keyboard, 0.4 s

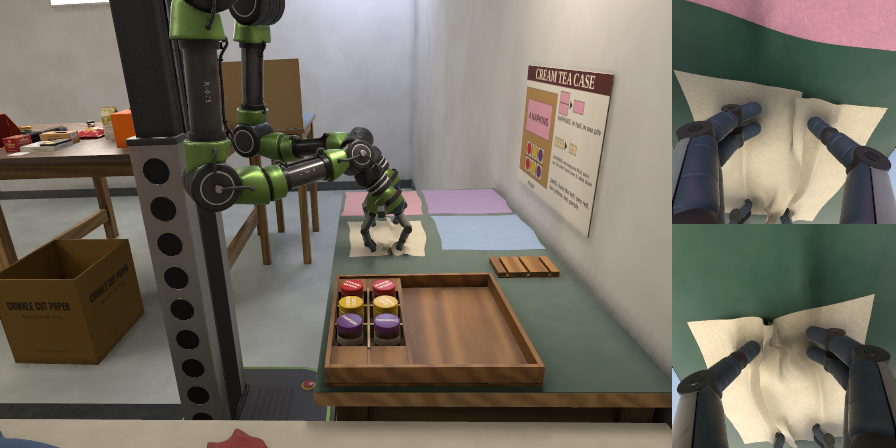R 104 470 1077, 0 100 0, -99 0 13, 47, tips 0 -34 145, 12 30 146, -12 31 146. L 118 470 1256, 0 100 0, 100 0 1, 48, tips 0 34 145, 12 -31 146, -12 -32 146. Base. Camera 487, -2 35 93, 100 5 0

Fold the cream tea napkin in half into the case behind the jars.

R> z13 thumb 0 -1 0 index 0 2 -1 middle 0 2 -1 L> z10 thumb 0 1 1 index 0 -2 1 middle 0 -3 0
